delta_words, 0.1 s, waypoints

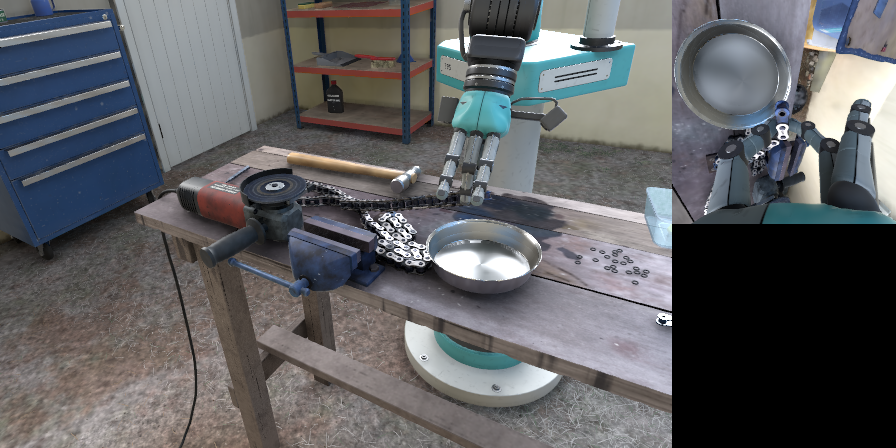R 143 278 530, -24 89 -38, -34 -44 -83, 6, tips 0 -12 121, 19 73 119, 0 8 122, -19 73 119. Camera 404, -4 50 86, 100 8 0

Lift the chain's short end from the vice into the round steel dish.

R right 21 down 10 near 9 cw 1 tipright 1 close 6t500522488i500503498m500469479r500503498
